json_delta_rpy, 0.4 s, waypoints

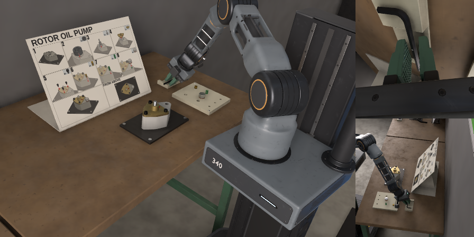R -127 -578 25, 13 -49 -86, -15 85 -51, 14. Base. Camera 832 405 737, -61 -58 -55, -74 66 11

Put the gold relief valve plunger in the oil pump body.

{"arm": {"position": {"x": -0.4, "y": 2.9, "z": 6.8}, "rotation": {"roll": 0.0, "pitch": 0.0, "yaw": -0.1}}, "base": {"forward": -0.1, "left": 0.0, "turn_left": 0.0}}
